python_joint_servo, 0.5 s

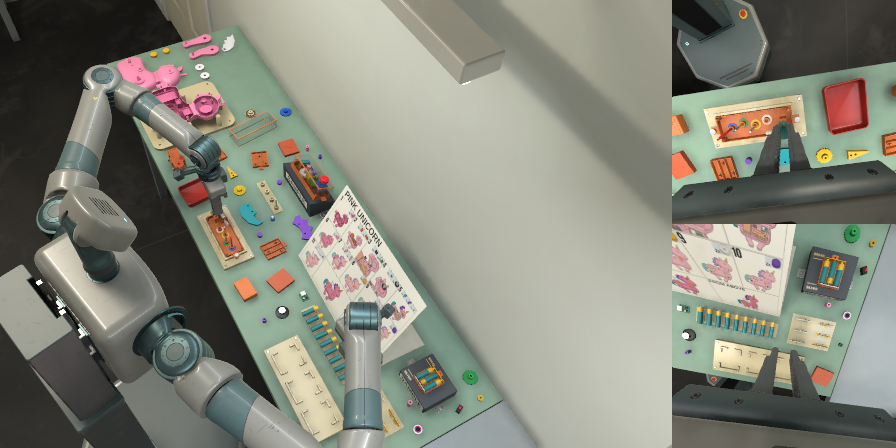R joints 103 86 -91 131 -81 98 -123, 391 -449 968, 0 0 -100, -20 -98 0, 22. L joints 100 49 -107 129 88 -78 64, 474 224 874, 2 0 -100, 26 97 0, 13. Torso joints 645. Base. Camera -102 -816 2421, 42 40 -81, 72 -69 4
right.servo_j([1.791, 1.498, -1.584, 2.285, -1.421, 1.714, -2.143])
right.gripper.move(0.022)
left.servo_j([1.741, 0.854, -1.873, 2.250, 1.531, -1.361, 1.122])
left.gripper.move(0.013)
torso.move(0.645)
base.move(0.000, 0.000, 0.000)

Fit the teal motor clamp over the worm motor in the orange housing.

left.servo_j([1.729, 0.855, -1.877, 2.250, 1.514, -1.354, 1.124])
left.gripper.move(0.000)
